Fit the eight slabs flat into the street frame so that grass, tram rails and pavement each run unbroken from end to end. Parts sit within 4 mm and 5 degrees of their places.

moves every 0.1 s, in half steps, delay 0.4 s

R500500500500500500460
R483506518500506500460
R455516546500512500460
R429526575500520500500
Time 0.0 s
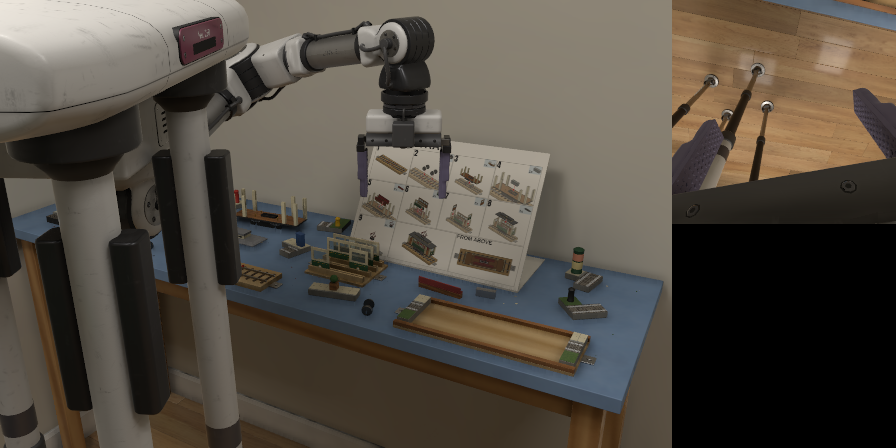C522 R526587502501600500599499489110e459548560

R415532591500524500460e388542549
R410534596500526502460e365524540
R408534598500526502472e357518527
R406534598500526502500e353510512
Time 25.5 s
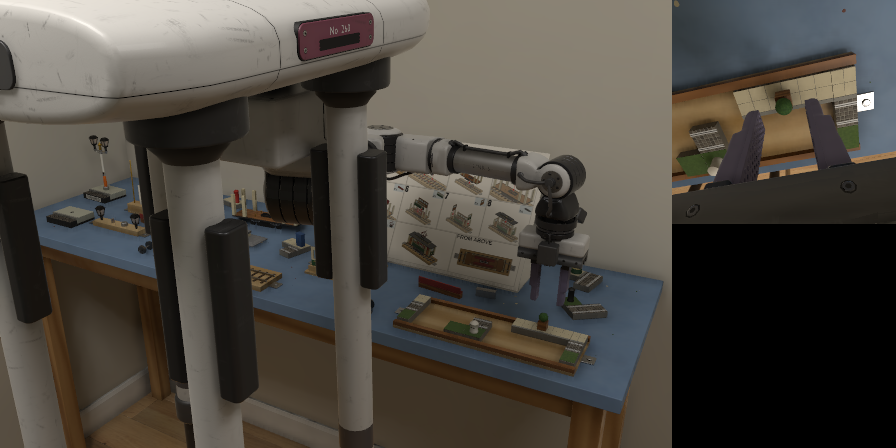C522 R595645525501600500586499450036e520588577

R570502566500494500500
R541504540
R516504516
hold
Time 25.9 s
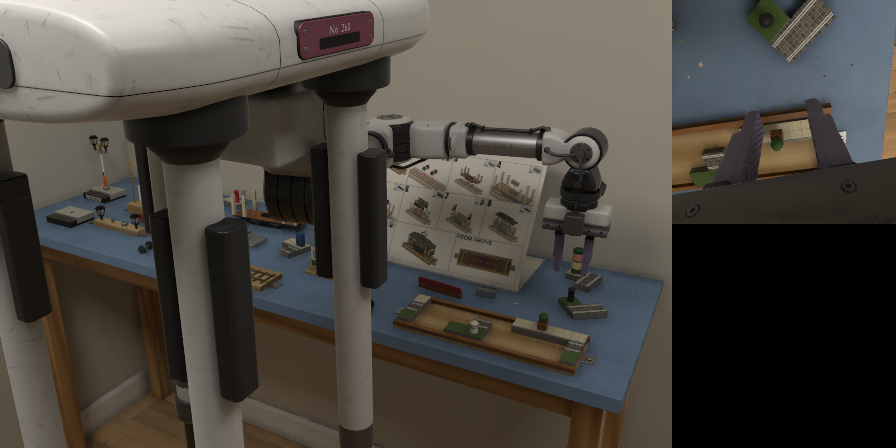C522 R610638539500600500589500455036e526583574

R500502500
hold
hold
hold
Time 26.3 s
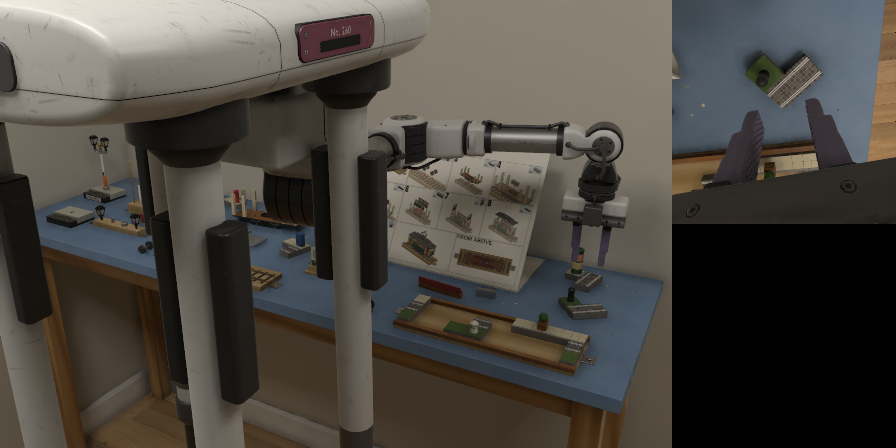C522 R619639548500600499590500457036e532583571

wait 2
R488530512500498500500
R478560525500496500500
R476582527500494500500e474542511
R483580518500496500490e481538505
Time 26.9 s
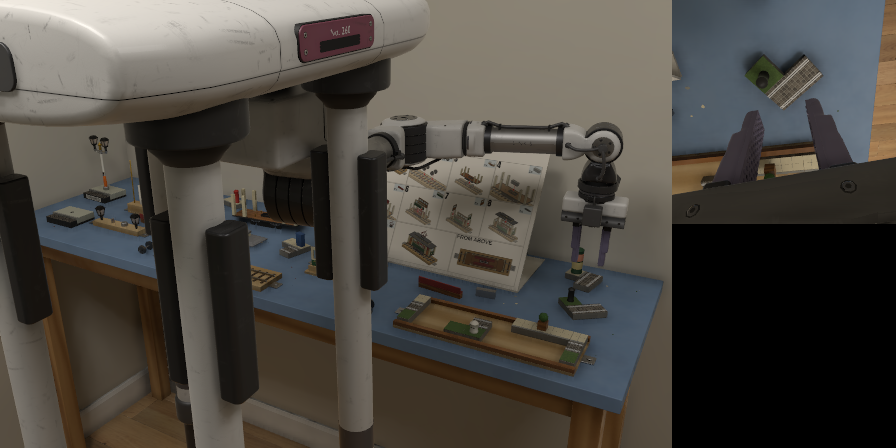C522 R619639548500600500590500457036e532583571

R493572507e490532501
R495558503e498528498
R500532500e500514498
R500512500
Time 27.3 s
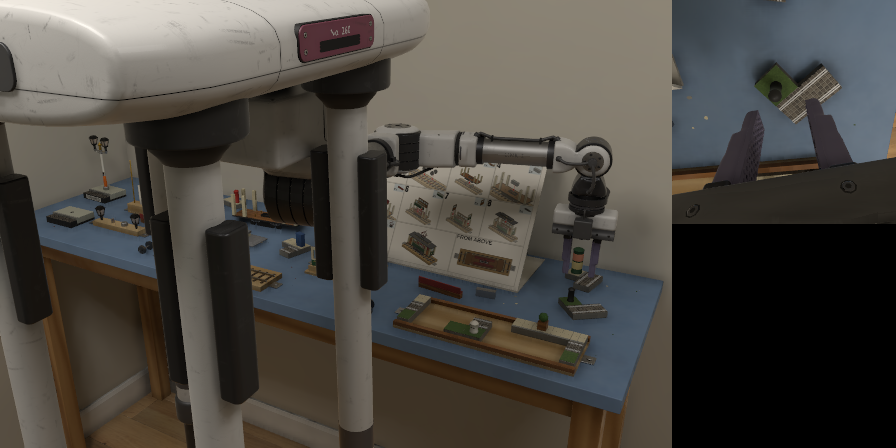C522 R616646551500600500591500459036e528589573

hold
hold
R500500500
hold
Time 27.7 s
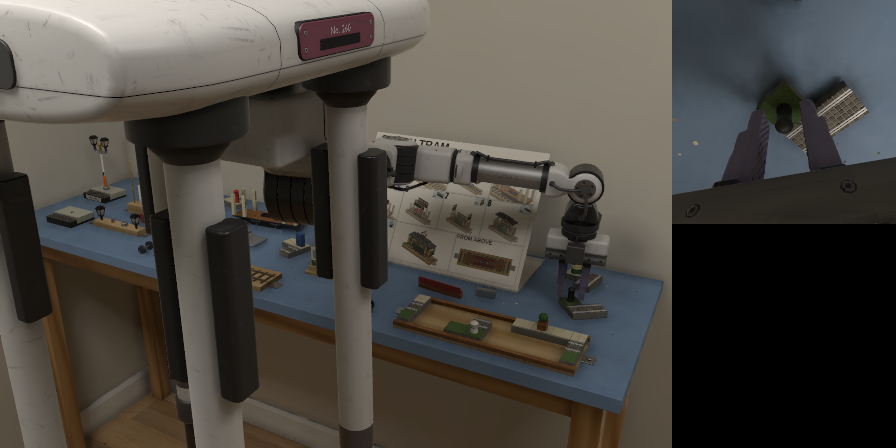C522 R614660552500600500592500460026e527594573

hold
R500500500500500500473
hold
hold
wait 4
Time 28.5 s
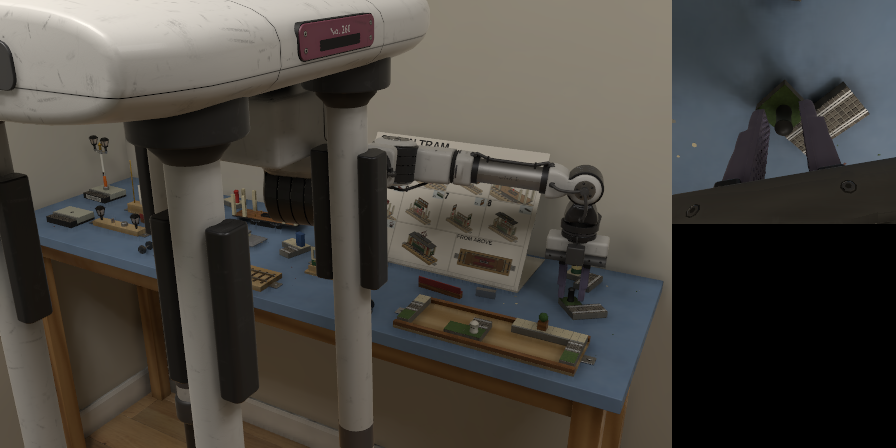C522 R615660552500600500592500460022e527594573

hold
R500462500
R500426500500502500500
R500408500500512500500e503450505
R498422498500526500500
R497438494500548500500
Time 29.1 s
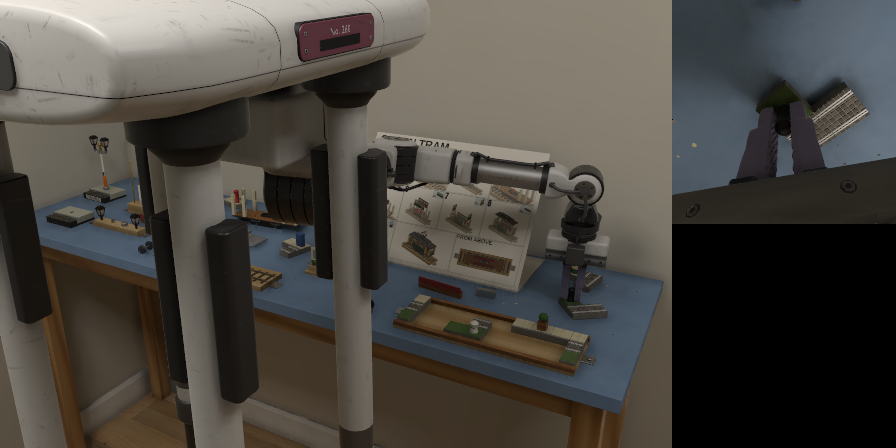C522 R615660552500600500592500460012e527594573

R494452487500566500500
R489460478500578502500e498476502
R488466472500580500500e498476502
R484472468500578500500e498484502
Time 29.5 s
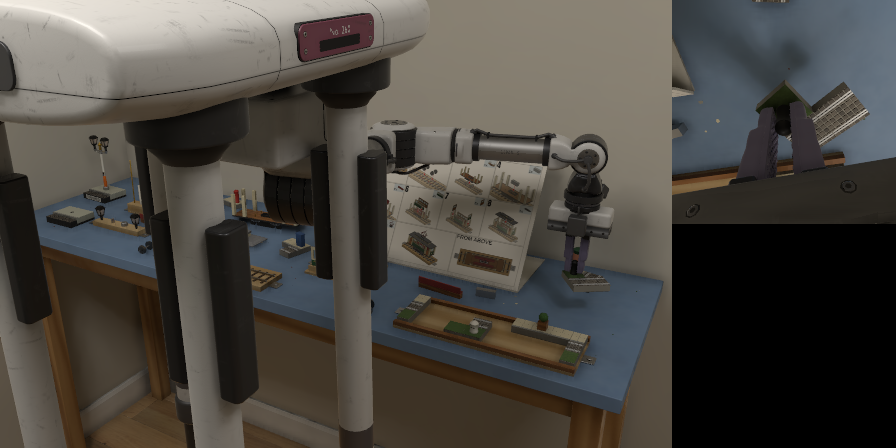C522 R614644552500600500586500449012e527586574

R483478465498578500500e495492503
R481484461498578502500e498496500
R481486461500578500500e500494500
R479490459500578500500e500498500
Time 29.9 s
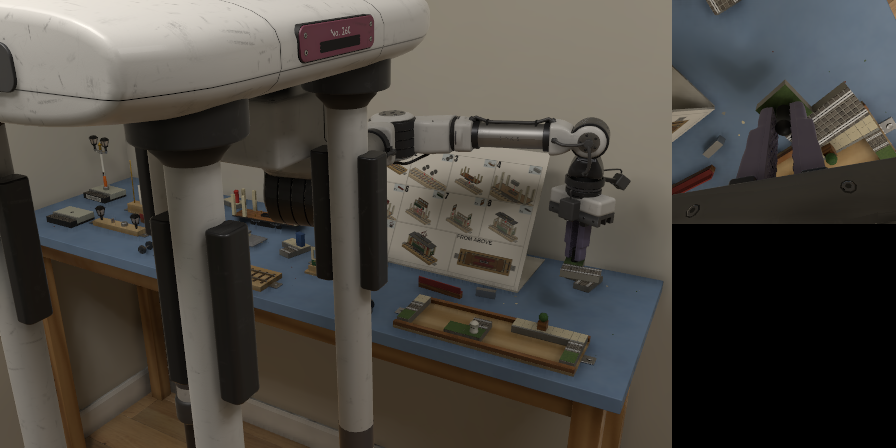C522 R612636548500600501549500413012e526582574

R479492459500578500500e500496500
R479494459498580502500e500500500
R479496459498580502500e500498500
R479498459498578502500e500498500
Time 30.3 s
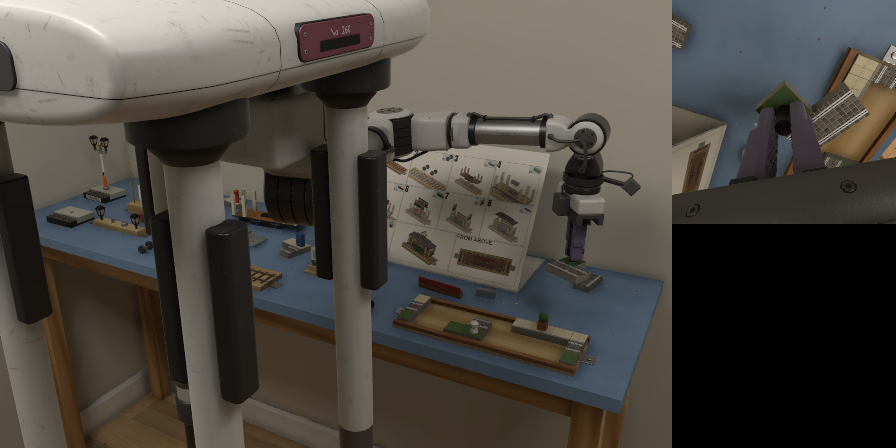C522 R609633540500600501497501400012e526580575

R479498459500578500500
R479500459500578500500
R479500459500578500500
R479502459498578500500e506504497
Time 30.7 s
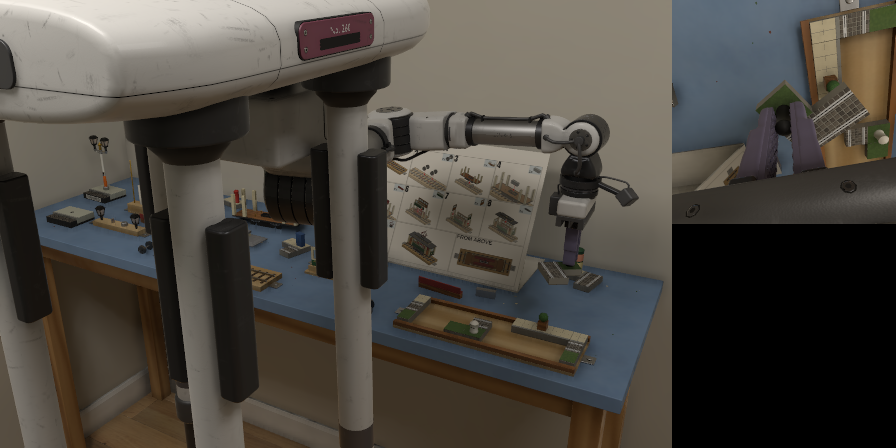C522 R605631532500600500446500416012e525580575

R479504459498578500500e506502497
R479504459498578500500e506500497
R478508459500578502500e511504495
R479508461500578502500e511502495
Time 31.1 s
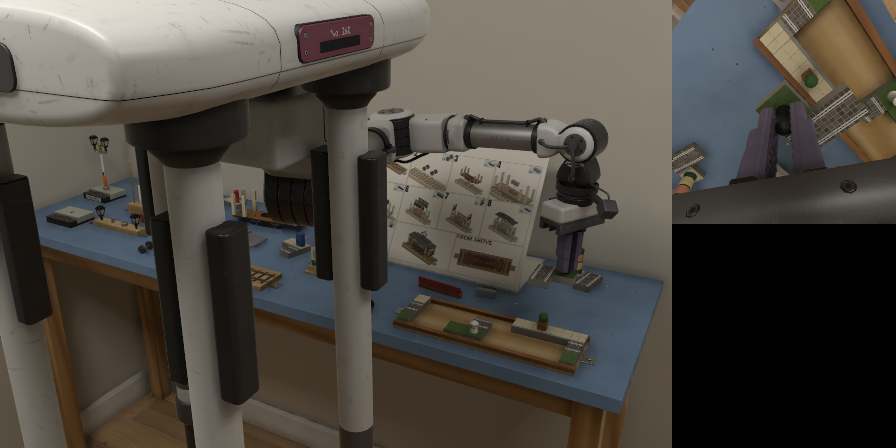C522 R601631525500600501413500450012e526581574

R479512461500578500500e511506495
R481514461498578500500e511510493
R481518461498578500500e513512492
R483522465498580500500e509512495
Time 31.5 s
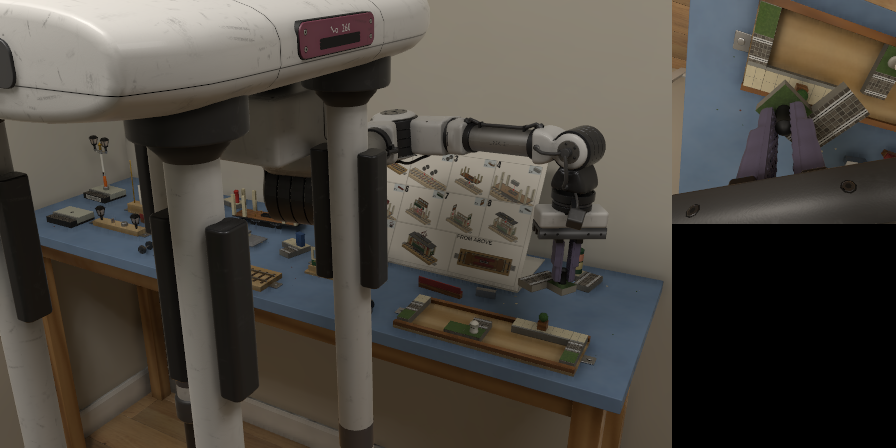C522 R597632516500600500400500502012e528581574

R484530470500576500500
R489542478500564500500
R494552485500548500500
R495566493500528500500
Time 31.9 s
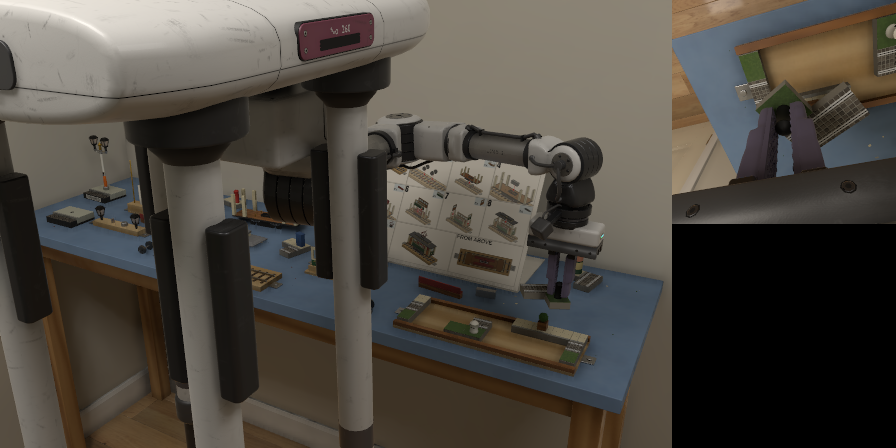C522 R593635509500600500415500553012e530583573

R498572498500512500500e496532499
R500552500
hold
hold
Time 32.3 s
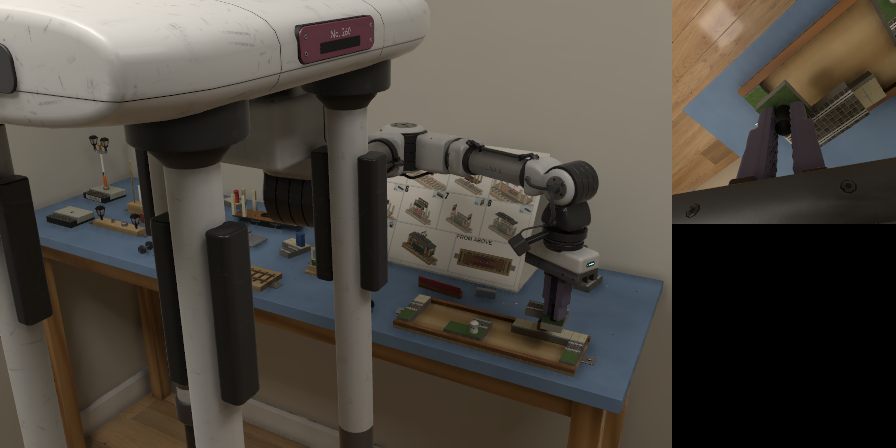C522 R591645504500600500449500586012e531587572

hold
hold
hold
hold
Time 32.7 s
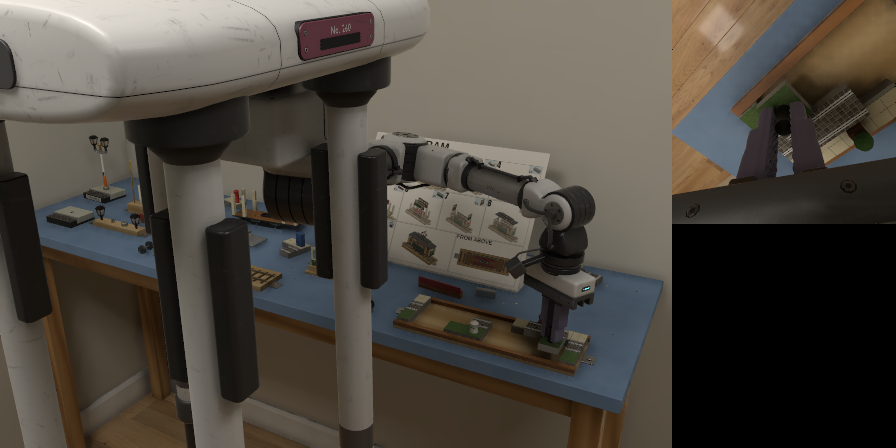C522 R590653503500600500451500587012e531592571

R500498500
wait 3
R500502500
R502506500500500498500
R504510499501500496500
R502512498
R502512500
R500512500
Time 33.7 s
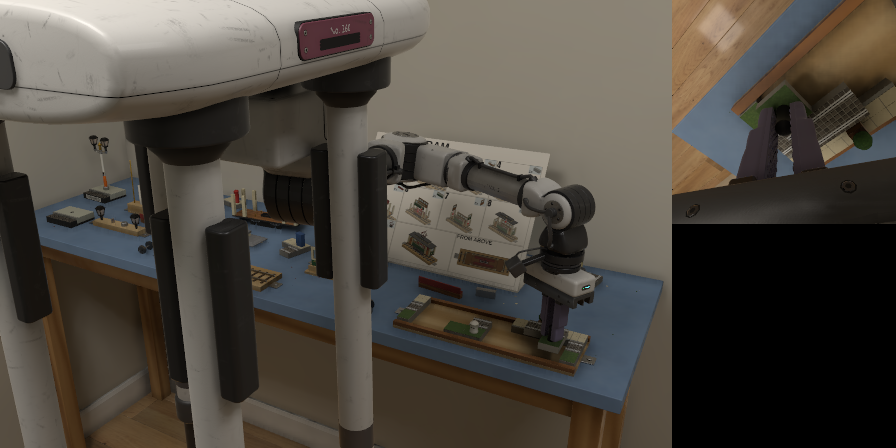C522 R590653503500600500451500587012e531591571

R500510500
R500510500
R500510500
R500512500
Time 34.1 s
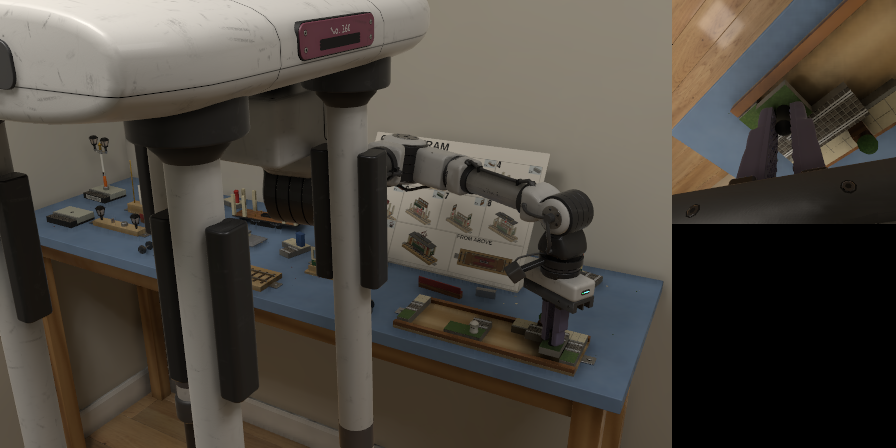C522 R591655503502600501451500587012e531593571

R500510500
R500506500
R500502500
hold
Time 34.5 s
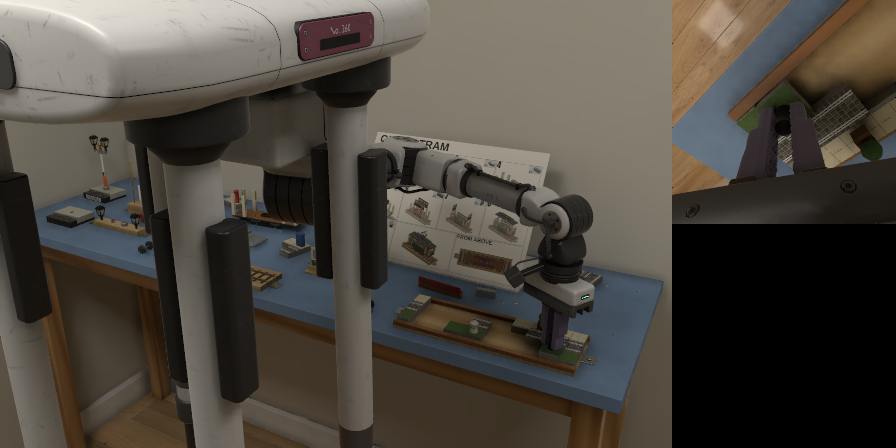C522 R591657503502600501451500587012e531594571

hold
R500502500500498500511
hold
R500502500500500500500
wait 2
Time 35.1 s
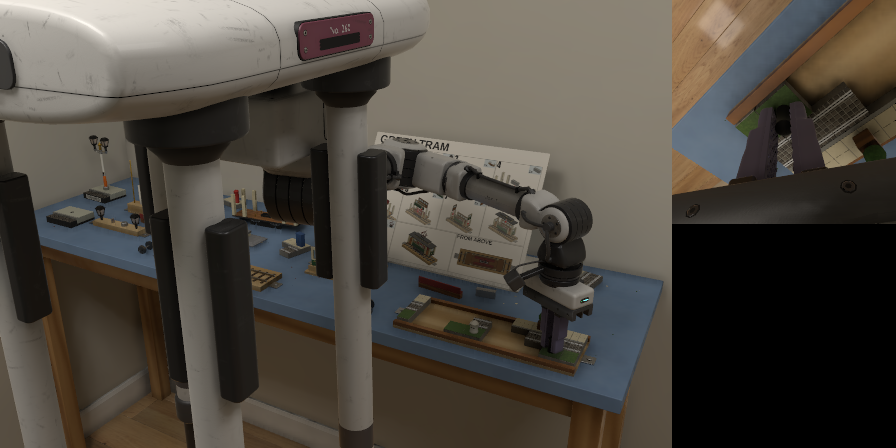C522 R591659503502600500451500587012e531594571

hold
R500466500500500500522
R502432502500494500500
R505418509500470500500e501458504
R508430515500444500500e499464504
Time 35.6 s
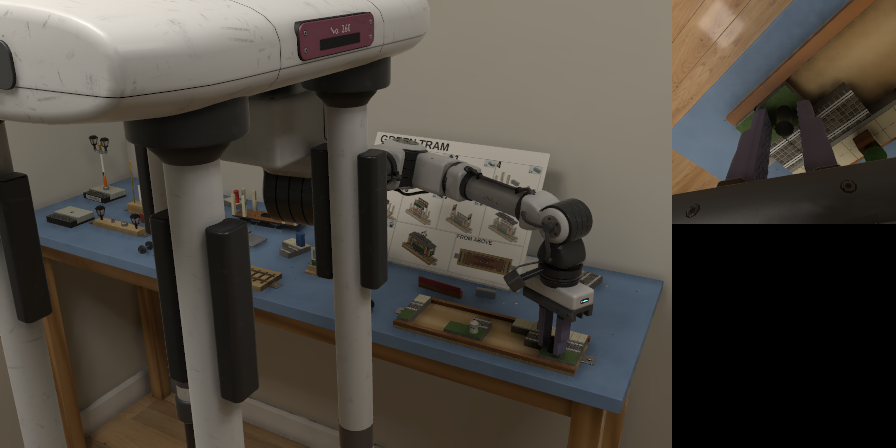C522 R591659503502600500451500587023e531595571

R516444530500428500500e495474503
R522454545502424500500e489480509
R528468556500422500500e487484506
R530478561500422500500
